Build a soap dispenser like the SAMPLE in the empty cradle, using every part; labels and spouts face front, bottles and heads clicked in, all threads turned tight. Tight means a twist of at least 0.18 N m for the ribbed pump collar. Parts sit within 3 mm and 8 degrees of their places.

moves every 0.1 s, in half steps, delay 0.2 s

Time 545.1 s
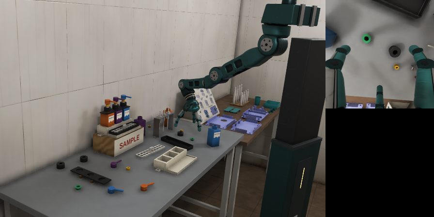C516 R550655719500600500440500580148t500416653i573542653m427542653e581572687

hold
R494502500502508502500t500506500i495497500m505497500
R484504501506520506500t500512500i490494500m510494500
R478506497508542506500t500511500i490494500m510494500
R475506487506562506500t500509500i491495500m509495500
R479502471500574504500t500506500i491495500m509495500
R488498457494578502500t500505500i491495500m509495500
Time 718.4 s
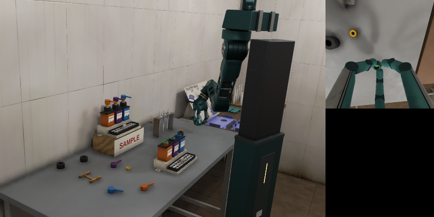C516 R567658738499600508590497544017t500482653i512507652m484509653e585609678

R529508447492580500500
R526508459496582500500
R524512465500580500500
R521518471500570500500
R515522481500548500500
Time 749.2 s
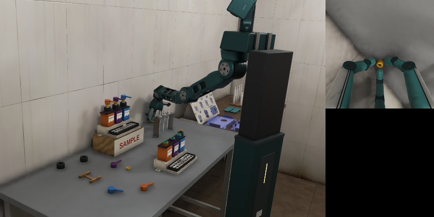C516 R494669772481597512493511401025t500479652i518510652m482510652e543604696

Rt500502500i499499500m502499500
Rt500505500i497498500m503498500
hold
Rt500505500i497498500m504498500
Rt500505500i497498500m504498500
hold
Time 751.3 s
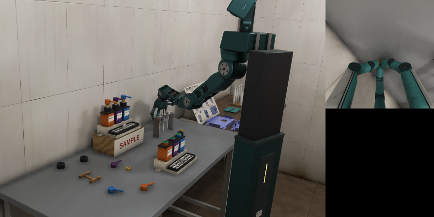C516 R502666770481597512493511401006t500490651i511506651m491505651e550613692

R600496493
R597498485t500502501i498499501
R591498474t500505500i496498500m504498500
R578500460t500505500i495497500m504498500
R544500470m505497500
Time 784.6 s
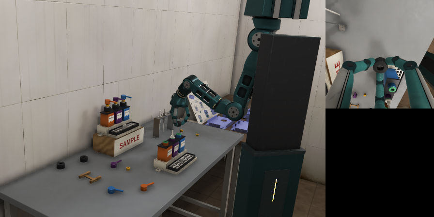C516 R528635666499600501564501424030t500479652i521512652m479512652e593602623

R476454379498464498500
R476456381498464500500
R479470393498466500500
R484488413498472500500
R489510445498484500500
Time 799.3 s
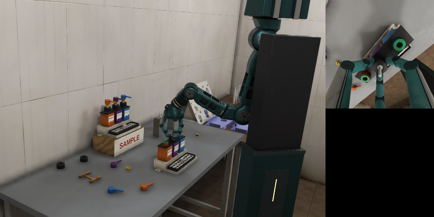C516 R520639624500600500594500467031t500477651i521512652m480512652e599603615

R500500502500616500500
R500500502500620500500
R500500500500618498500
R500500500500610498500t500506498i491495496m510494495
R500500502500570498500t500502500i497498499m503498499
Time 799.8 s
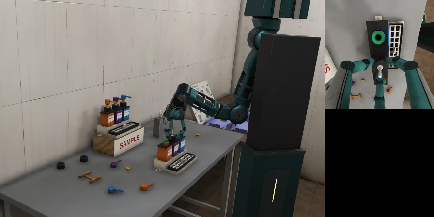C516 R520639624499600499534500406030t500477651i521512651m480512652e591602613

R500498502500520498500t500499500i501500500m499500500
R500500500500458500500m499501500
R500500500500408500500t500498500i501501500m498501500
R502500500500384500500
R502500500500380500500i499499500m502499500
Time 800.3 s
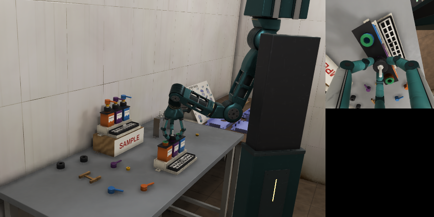C516 R520639624500600500515500401034t500475651i523513652m479512652e584600612

R502500500500382502500t500504499i493496498m508495497
R500500500500390502500t500508497i488493495m513492494
R500500502500428502500t500509497i487493494m514492493
R500500502500480502500
R500500502498544500500
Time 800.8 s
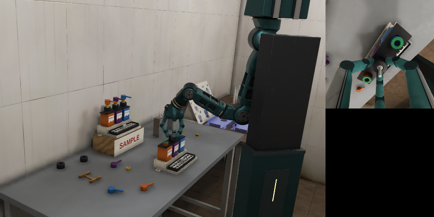C516 R520639624501600500593500462031t500477651i521512651m479512652e598603615

R500500502498592500500m514492494
R500500500500614500500i489494495
R500500500500618500500
R500500500500618500500
R500500500502610500500t500505498i491495497m510494496
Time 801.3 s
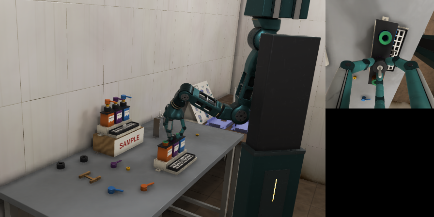C516 R520639624500600499554499416030t500477651i521512651m480512652e594602614

R498500500502572498500t500502500i497498499m504498499
R498498500500520498500t500499500i501500500m499500500
R500500500498456500500t500499500m499501500
R500500500498408500500t500498500i501501500m498501500
R502500500500384500500
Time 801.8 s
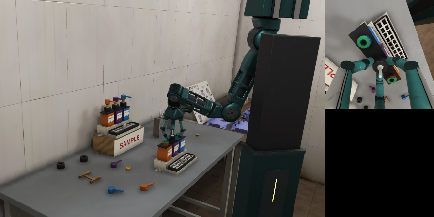C516 R520639624500600500498500400033t500476652i523513652m479512652e582600612

R502500502500380502500t500498501i501501501m502499500
R500500502500382502500t500498501m504498500
R500500500500390502500m502499500
R500500500500430502500t500503499i495497498m505497498
R500500502500482502500t500508497i490494496m510494495
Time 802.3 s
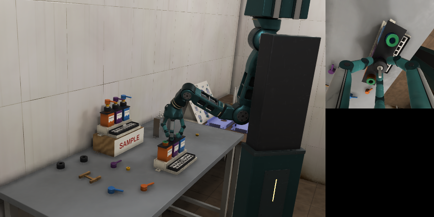C516 R520639624501600500585499448037t500473652i524514653m478513653e596603614

R502500502500544500500t500511496i486492494m514492493
R502500500500592500500t500508497
R500500500500614500500i489494495
R500500500500618500500
R500500500500618500500
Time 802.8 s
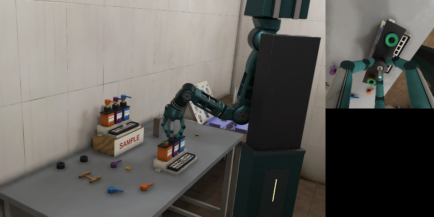C516 R520639624500600500571500429031t500477651i521512651m479512652e596603614

R500498500500610500500
R498498500500568500500
R498498500500526500500
hold
hold
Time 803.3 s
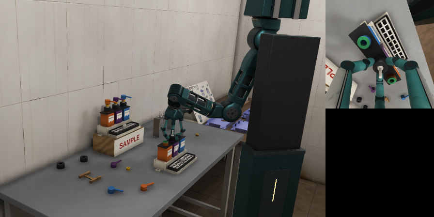C516 R520639624500600500493500400031t500477651i521512651m480512652e583600612

Rt500503499i493496497m509495496
hold
hold
R498498498i492496497
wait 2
R498498500500502500500i493496498m507496497
R498498498500494500500t500501499i498499499m503499499
R498498498500452500500t500499500i501500500m499500500
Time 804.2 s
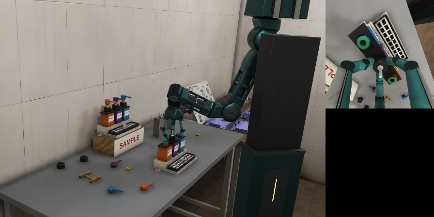C516 R520639624500600500493500400031t500477651i522512652m479512652e582600612

R498498498500408500500t500499500m499501500
R500500500500386500500t500498500i501501500m498501500
R502500502500382500500t500497501m502499500
R502500502500380502500m504498500
R502500502500390502500
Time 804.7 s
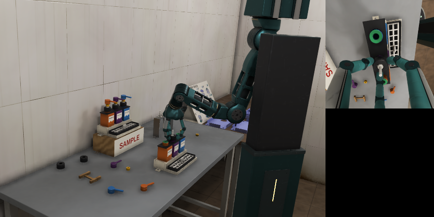C516 R520639624501600500546499411035t500475651i524514652m479512652e590602613

R500500502500430502500t500501500i498499500m502499499
R500500502500482502500t500506498i492496497m507496496
R504502502500544500500t500510497i487493495m513493494
R504502500498594498500t500509496i486492494m514492493
R500502500500614500500
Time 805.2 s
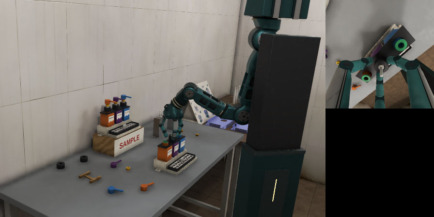C516 R519639624500600500594500466035t500474652i524514652m479512653e598603615

R500500500500618500500
R500500498500618500500t500505498
R500500498500612498500t500504499i491495497m510494496
R498500498500572498500t500501500i497498499m503498499
R498500498500520498500t500500499i501500500m499500500
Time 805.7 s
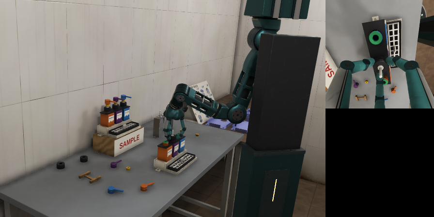C516 R520639624499600499524500403030t500478650i522513651m480512652e587601613

R498500498500458498500t500499500m499501500
R500500498500408498500t500499500i501500500m498501500
R502500498500384500500
R502500500500380502500t500496502i501501501m502499501
R502500500500382502500m504498500
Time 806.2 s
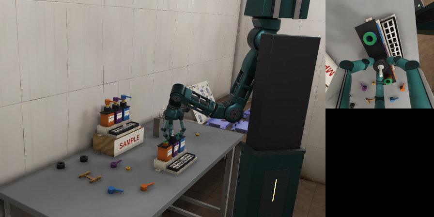C516 R520639624500600500526500403034t500476651i524514652m479512652e587601612

R500500500500390502500
R500500502500430502500t500502500i497498499m504498498
R500500502500482502500t500507498i491495497m508495496
R502502502498544498500t500510496i486492494m514492493
R504502502498592498500t500509496i486492494m515492493
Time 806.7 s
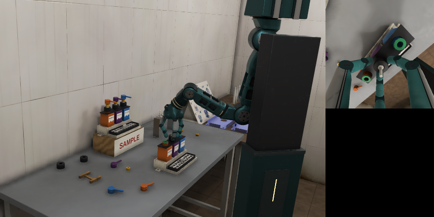C516 R519639624500600500594500466037t500473653i525514653m479512653e598603615

R502500500500614500500
R500500500500620500500
R500500498500618500500
R500498498500610498500t500504498i491495496m511494495
R498498498500572498500t500501500i497498499m504498499
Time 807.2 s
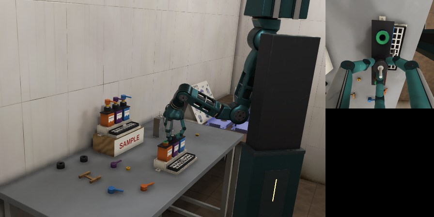C516 R520639624500600499544499410030t500478651i522513652m480512652e591602613

R498500498500520498500t500499500i501500500m499500500
R500500496500456500500i501500500m499501500
R500500496500406500500t500498500i501501500m498501500
R500500498500384500500m498501500
R500500500500380500500t500497501i498499500m503498500
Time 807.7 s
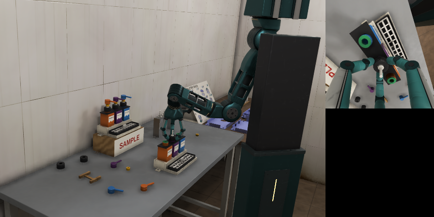C516 R520639624500600500506500400034t500476651i524514652m479512653e584600612

R502500502500382502500i496498500m505497499
R500500502500390502500
R498498502500430502500i499500500m502499499
R498500502500482502500t500504499i495497498m507496497
R500500502498544500500t500508497i489494495m512493494
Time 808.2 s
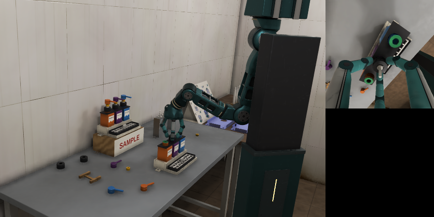C516 R520639624501600500590500457035t500473652i523513653m480512653e598603615

R500500502498592500500t500510496i486492493m516491492
R498500500500616500500i488493494
R498500500500618500500
R498498502500620500500m514492493
R498498502502612500500
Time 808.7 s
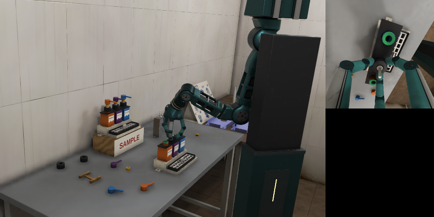C516 R520639624500600499563499422031t500476651i521512651m480511652e593602614

R498498500502570498500t500507498
R498498500500526498500
hold
hold
R498498500500502500500t500505498i491495496m510494495
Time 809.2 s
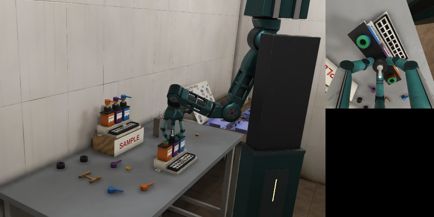C516 R520639624500600500493500400030t500476651i521512651m481511652e582600612

R498498500500494500500t500502499i497498499m504498499
R498498500500452500500t500499500i501500500m499500500
R500500500498408500500t500499500m499501500
R502500500500386500500t500498500i501500500m498501500
R502500500500382502500t500497501m502499500
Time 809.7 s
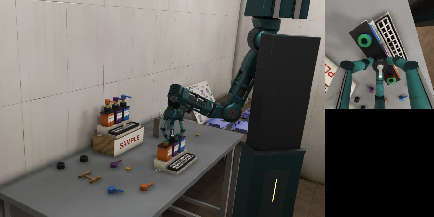C516 R520639624500600500507500400032t500475651i523513652m481511652e584600612

R502500502500382502500m504498500
R500500502500390502500
R500500502500430502500t500502499i497498499m503498498
R502502502500482500500t500506498i491495497m509495495
R502502502498544500500t500510496i486492494m514492492
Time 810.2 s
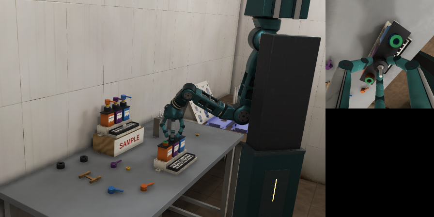C516 R519639624500600500590500457036t500472652i524514652m480512653e598603615

R502502500498592500500t500509497m515492493
R500502500500614500500t500506498
R500500500500618498500i488493495
R500500498500618498500
R500500498500612498500t500504498i491495496m511494495
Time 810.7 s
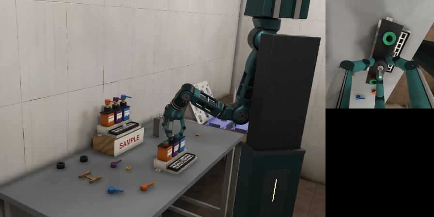C516 R520639624500600500563500422031t500477650i522513651m480511652e594603614

R500500498500572500500t500501500i497498499m504498499
R498500498500520498500t500499500i501500500m499500500
R498500498500456498500m499501500
R500500496500408498500t500499500i501500500m498501500
R502500498500384500500
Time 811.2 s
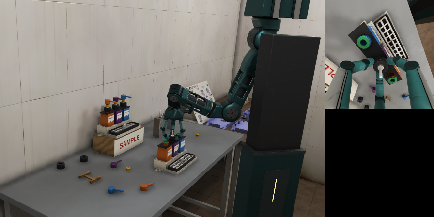C516 R520639625499600500494500400032t500476651i523513652m480512653e582600612

R502500500498380500500t500497501i501501500m502499500
R502500502500382500500m504498500
R500500502500390502500t500497501
R500500500500430502500t500500501i498499500m503499499
R502502500500482502500t500505499i493496498m508495496
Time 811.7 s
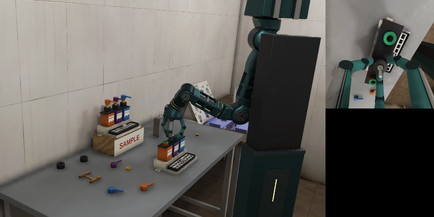C516 R520639624501600500580499440036t500473652i525514652m479512653e596603614

R504502502498544500500t500510497i487493495m513492493
R502502502498592500500t500510496i487492494m514492492
R500500500500614500500m514492493
R500500500500618500500t500506497i489494495
R500500500500618500500
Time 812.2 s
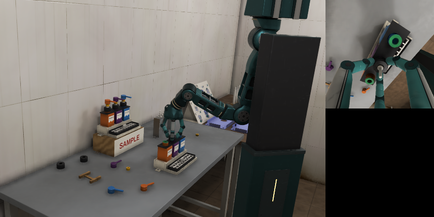C516 R520640624500600500578500437031t500477651i522513651m481511652e596603614

R500498498500610500500t500504499i492495497m510494496
R500498498500570498500t500501500i497498499m503498499
R498498498500520498500t500499500i501500500m499500500
R498500498500458498500i501501500m499501500
R500500498500408500500t500498500i501501500m498501500
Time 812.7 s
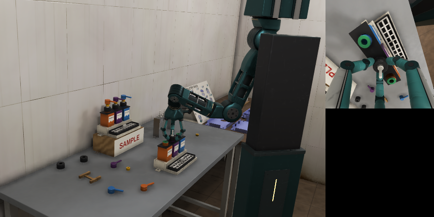C516 R520640624499600500494500400031t500477651i522513651m480511652e583600612

R502500498500384500500t500499500
R502500500500380500500t500497501i502501501m502499500
R500500502498382502500m504498500
R500500502498390502500
R500500502500430502500t500501500i497498499m503498499
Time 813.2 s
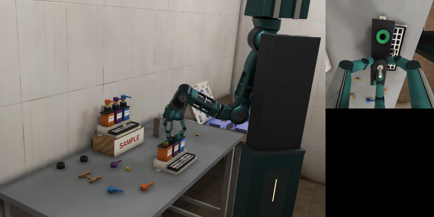C516 R520640624501600500565500424036t500474651i525514652m479512652e593602613

R500500502500480502500t500506498i491495497m508495496
R502500502500544500500t500510497i486492495m513492493
R504500500498592500500t500509497i487493495m514492493
R500500500500614500500
R500500500500618500500
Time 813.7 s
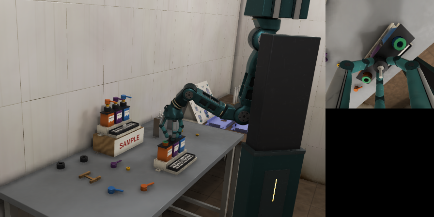C516 R520640624501600500589500454031t500477651i522513652m480512653e598603615

R500500498500618500500
R500500498500610500500
R500500498500570498500
R498498498500528498500
hold
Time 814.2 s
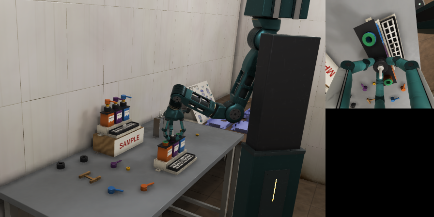C516 R520640624499600500505500400030t500477651i522513651m480511652e584600612

hold
Rt500504498i492495496m510494495
R498500498500492500500t500501500i497498499m503498499
R498500498500452500500t500499500i501500500m499500500
R500500498498408500500t500499500m499501500
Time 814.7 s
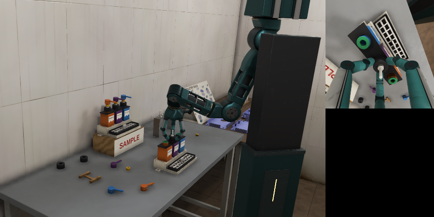C516 R520640625500600500493500400031t500477651i523513652m481511652e582600612

R500500498498386500500t500498500i501501500m498501500
R502500500500382500500t500499501i499499500m502499499
R502500502500380502500t500504499i493496498m508495497
R500500502500388502500t500508497i488493495m513492494
R500500502502430502500t500509496i487493494m515492493
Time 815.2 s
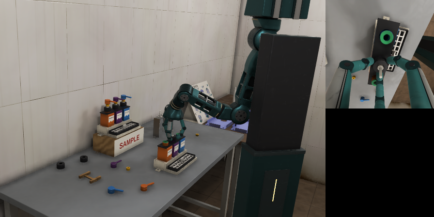C516 R520640624501600500573499431035t500475652i524514652m480512652e593602614

R500500502500484502500t500507497
R500500502498544500500i488493495
R500500502498592500500
R500500502500614500500t500506498i490494496m513493494
R500500502502618500500i488494495m514492493
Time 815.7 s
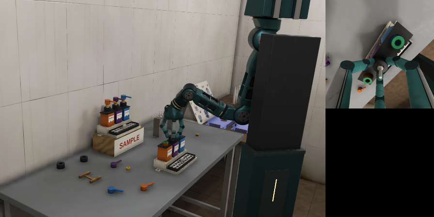C516 R520640624500600499584499446030t500477651i522513651m481511652e598603615

R500500500502618498500
R500500500500612498500t500505498i491495496m511494495
R500500500500570500500t500502499i497498499m504498499
R500498500500520500500t500499500i501500500m499500500
R500500498500456500500m499501500
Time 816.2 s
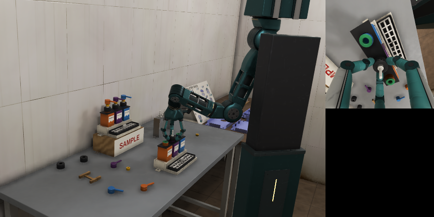C516 R520640624500600500497500400031t500477651i523513651m481511652e584600612

R500500498500406498500t500498500i501501500m498501500
R500500500500386500500
R500500502500382502500t500497501i502501501m502499500
R502500502500380502500m504498500
R500500500500390502500m501499500
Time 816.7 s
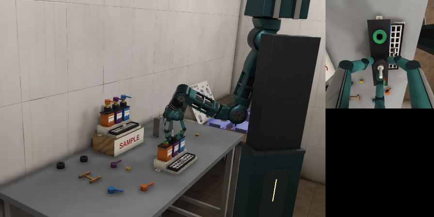C516 R520640624501600500556499417036t500474651i525514652m479512652e590602613

R500500500500430502500t500503500i495497499m505497498
R500500502500480502500t500507498i490494496m510494495
R502500502500532500500t500510496i486492494m514492493
R502500502498570500500
R500500500498588500500t500503498i491495496m511493494
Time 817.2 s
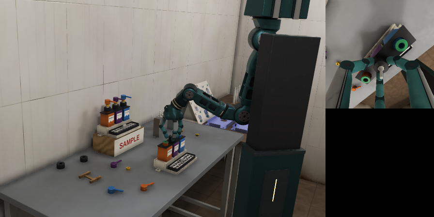C516 R519640624500600500593500463032t500477651i523513652m480512652e599603615

R500498500500590500500t500502499i493496497m510494495
R500498500502590500500t500503499i491495496m511494495
R500498498500584500500t500504499i490494496m512493494
R500498498500552500500t500505498i489494495m513493493
R500498498500518500500m513493494
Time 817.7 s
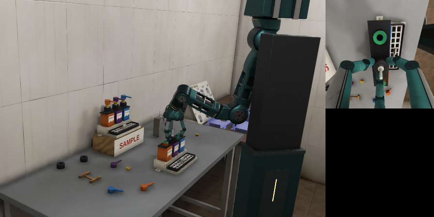C516 R520640624500600500539500408031t500478650i522513651m480512652e591602613

hold
Rt500501499i493496497m508495496
R498498498500504498500t500503499i491495496m511494495
R498498498500534498500t500506498i488493495m513492494
R500498498500560500500t500505498i490495496m511494495
R498498498500548500500t500501500i497498499m504498499
